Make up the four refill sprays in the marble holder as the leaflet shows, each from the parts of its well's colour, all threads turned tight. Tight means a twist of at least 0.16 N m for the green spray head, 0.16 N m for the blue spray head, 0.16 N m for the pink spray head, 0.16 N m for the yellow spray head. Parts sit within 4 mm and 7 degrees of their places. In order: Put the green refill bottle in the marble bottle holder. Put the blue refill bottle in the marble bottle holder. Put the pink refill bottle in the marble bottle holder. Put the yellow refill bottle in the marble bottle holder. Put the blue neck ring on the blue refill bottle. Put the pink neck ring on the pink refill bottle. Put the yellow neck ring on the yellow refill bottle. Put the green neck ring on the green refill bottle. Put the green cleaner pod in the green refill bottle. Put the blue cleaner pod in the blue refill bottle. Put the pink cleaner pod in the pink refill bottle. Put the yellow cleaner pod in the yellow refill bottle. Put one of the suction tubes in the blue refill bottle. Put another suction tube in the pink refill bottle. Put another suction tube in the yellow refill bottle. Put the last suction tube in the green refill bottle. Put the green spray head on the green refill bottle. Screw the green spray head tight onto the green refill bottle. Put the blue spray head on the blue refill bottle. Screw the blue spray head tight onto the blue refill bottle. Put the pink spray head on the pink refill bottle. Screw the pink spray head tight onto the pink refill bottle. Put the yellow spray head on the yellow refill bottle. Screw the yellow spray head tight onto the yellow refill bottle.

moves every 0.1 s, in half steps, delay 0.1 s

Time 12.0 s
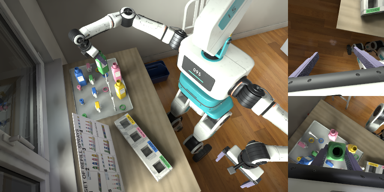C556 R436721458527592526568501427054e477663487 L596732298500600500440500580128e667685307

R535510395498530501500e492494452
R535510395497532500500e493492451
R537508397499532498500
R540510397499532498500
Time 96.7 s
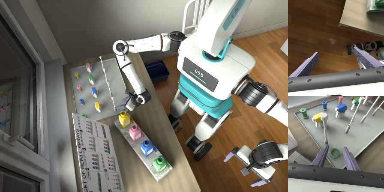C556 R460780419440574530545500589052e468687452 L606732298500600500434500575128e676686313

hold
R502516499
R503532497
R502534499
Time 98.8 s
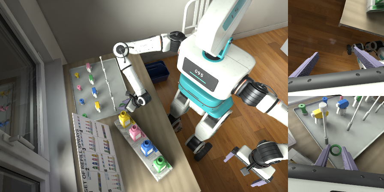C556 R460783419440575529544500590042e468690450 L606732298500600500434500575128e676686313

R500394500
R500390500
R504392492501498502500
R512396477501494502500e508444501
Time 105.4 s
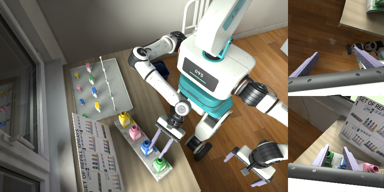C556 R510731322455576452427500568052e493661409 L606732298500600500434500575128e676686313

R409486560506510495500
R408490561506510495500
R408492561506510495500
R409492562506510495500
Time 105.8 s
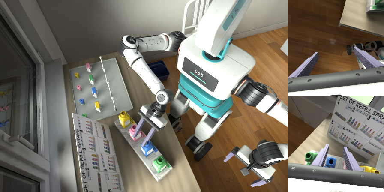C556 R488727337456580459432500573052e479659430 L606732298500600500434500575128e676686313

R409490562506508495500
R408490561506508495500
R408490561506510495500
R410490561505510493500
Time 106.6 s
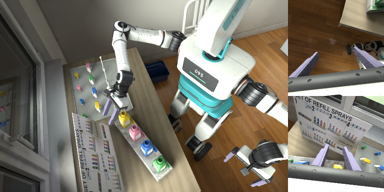C556 R450723363459586470442500581052e471663458 L606732298500600500434500575128e676686313

R410490561505508493500
R409490562506510495500
R410490561503510495500
R409490560503508495500
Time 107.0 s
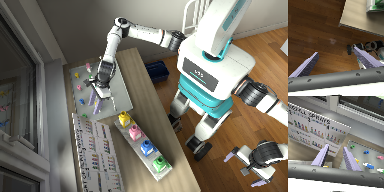C556 R430721377461589476447500585052e471664467 L606732298500600500434500575128e676686313

R409494560503508495500
R412500560505510493500
R420520554505508496500
R435548544503506497500
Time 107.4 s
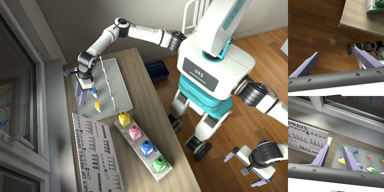C556 R408720392466592481454501589052e470667468 L606732298500600500434500575128e676686313

R455570530502506499500
R476582515e494524499
R491588505
R498590501
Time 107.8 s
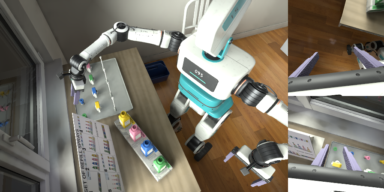C556 R400734397467593483456500590052e469672468 L606732298500600500434500575128e676686313

R500590500
R500590500
R500590500500500500500
R500588500
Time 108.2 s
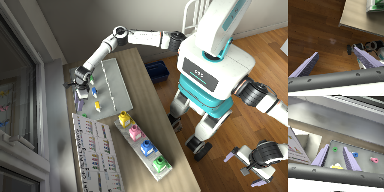C556 R400754398466593484456500590052e468680467 L606732298500600500434500575128e676686313

R500576500
R500558500
R500536500
R500514500
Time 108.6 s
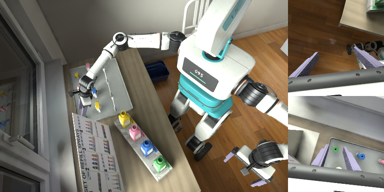C556 R400771398466593484456500590052e468687465 L606732298500600500434500575128e676686313

hold
hold
R500500500
R500508500500500500492
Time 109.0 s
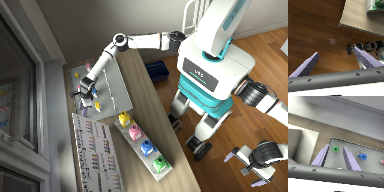C556 R400772398466593484456500590052e468688465 L606732298500600500434500575128e676686313

R498522501
R497532500
R497532500
R498524501
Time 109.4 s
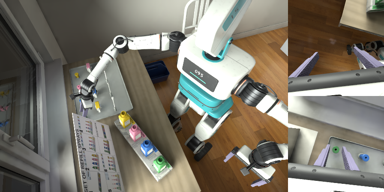C556 R399778398466593484456500590044e468690463 L606732298500600500434500575128e676686313

R501518502
R500512500
hold
hold
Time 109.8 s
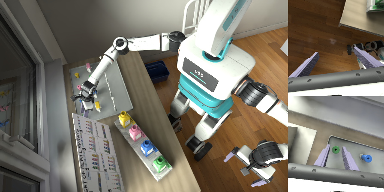C556 R399781398466593484456500590044e468692462 L606732298500600500434500575128e676686313

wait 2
R500500500500500500460
R500500500500500500460
R500500500500500500460
hold
R500500500500500500462
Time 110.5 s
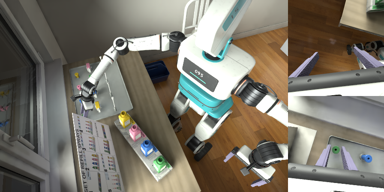C556 R399781398466593483456500590028e468692462 L606732298500600500434500575128e676686313

hold
R500496500
R500472500
R500444500
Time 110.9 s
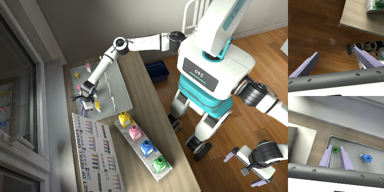C556 R399779398466593483456500590027e468691463 L606732298500600500434500575128e676686313

R500418500
R501402502e500452516
R501394502e501448514
R500394500
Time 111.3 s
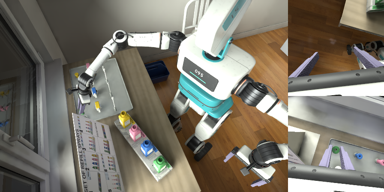C556 R399761398466592483456500590027e468684466 L606732298500600500434500575128e676686313

R500394500
R502394499
R512396493502498499500
R524402482502496499500
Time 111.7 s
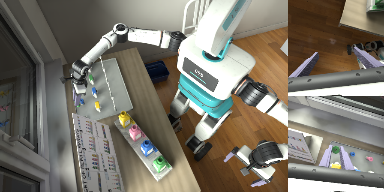C556 R400737398466593483456500590027e468675468 L606732298500600500434500575128e676686313

R547424466500494500500
R570450450500490500500
R582476442500486500500e505478493
R588494440500486500500
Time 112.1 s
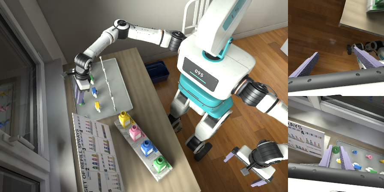C556 R412723389467593481450500587027e470668468 L606732298500600500434500575128e676686313

R591504440502486499500
R590506439500486497500
R590506439499486498500
R590506439499486498500
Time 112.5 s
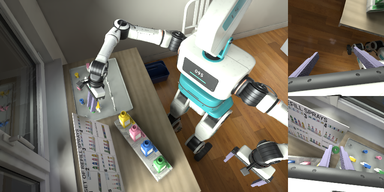C556 R431723376469593479442499581027e470665464 L606732298500600500434500575128e676686313

R590504439499486498500e505486459
R591504438500484500500
R590504439500484500500
R591506440499486498500
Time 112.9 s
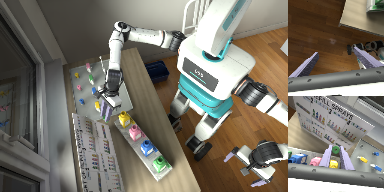C556 R451724362471593475433499574027e471662455 L606732298500600500434500575128e676686313

R591506440499486498500
R590504439500486500500
R590504439500486500500e523486437
R590504439499486498500
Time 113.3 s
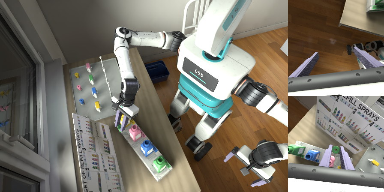C556 R471725348474593472425499566027e474661442 L606732298500600500434500575128e676686313

R591504440499486498500
R591506440500484500500
R590504439500484500500
R590504439499486498500
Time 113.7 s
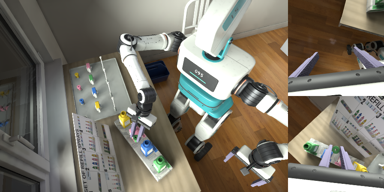C556 R491726335478593470418499558027e480660428 L606732298500600500434500575128e676686313

R591504440499486498500
R589506442500486500500
R585512443498486501500
R574518449497488500500
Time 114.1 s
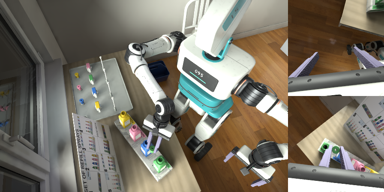C556 R513728320482593468412499548027e493661409 L606732298500600500434500575128e676686313

R545528470497492500500
R515534490
R502524499
hold
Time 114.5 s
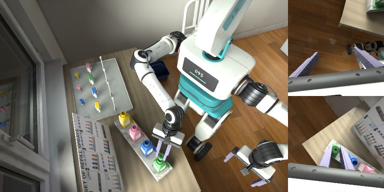C556 R519734315483593466410500545027e496665405 L606732298500600500434500575128e676686313

hold
R498500501
R498502501
R498508501502500499500
R498514501
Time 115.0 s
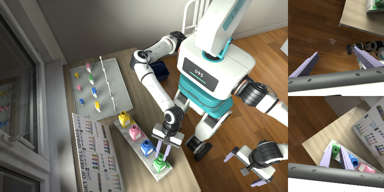C556 R519735316483593466410500545027e496665405 L606732298500600500434500575128e676686313

R500514500
R500510500
R500514500
R500516500
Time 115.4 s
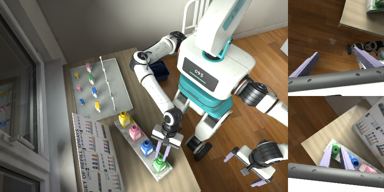C556 R519737316483593467410500545027e496666405 L606732298500600500434500575128e676686313

R500512500
hold
hold
R500498500
R500488500
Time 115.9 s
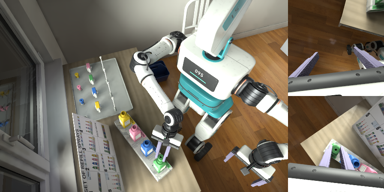C556 R519738316483593466410500545027e496667405 L606732298500600500434500575128e676686313

R499486498
R500490500
hold
R500498500
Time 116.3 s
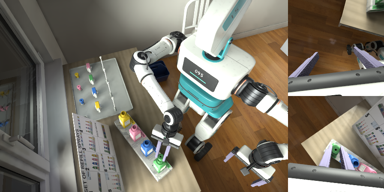C556 R519736316484593467410500545027e496666405 L606732298500600500434500575128e676686313

hold
hold
R502504499
R502508499497500500500
R500514500
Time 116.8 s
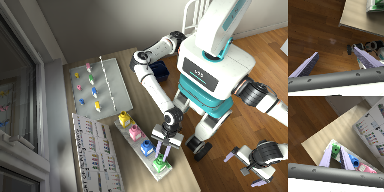C556 R519737315484593467410500545027e496666405 L606732298500600500434500575128e676686313

R500518500
R500512500
hold
R500500500
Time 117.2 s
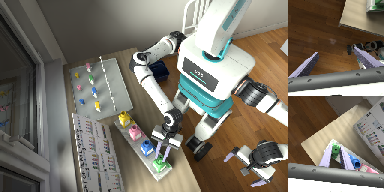C556 R519739316484592466410501545027e495667405 L606732298500600500434500575128e676686313

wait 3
R500518500
R500534500
R500532500
R500522500
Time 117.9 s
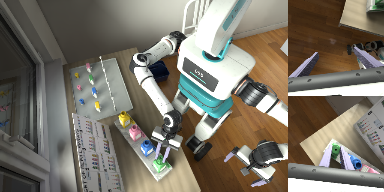C556 R519743316484593466411501545027e495669404 L606732298500600500434500575128e676686313

R500512500e503498497
hold
hold
hold
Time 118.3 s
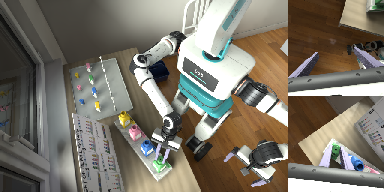C556 R519746316484592466410501545027e496670404 L606732298500600500434500575128e676686313

R500500500500502500517
hold
R500500500500500500500
hold
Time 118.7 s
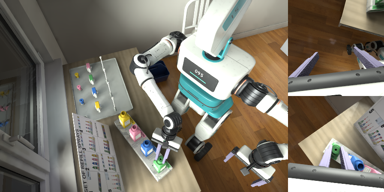C556 R519746316483592466411501545033e496670404 L606732298500600500434500575128e676686313

hold
hold
R500488500
R498462501
R482452515500504500500
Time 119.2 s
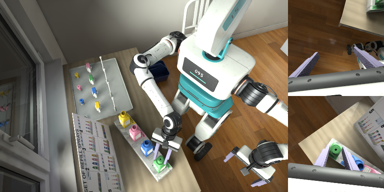C556 R519745316483593466411501545044e496669404 L606732298500600500434500575128e676686313

R450472544503512500500
R426494564503516497500
R414506571503518497500
R414510571504520499500
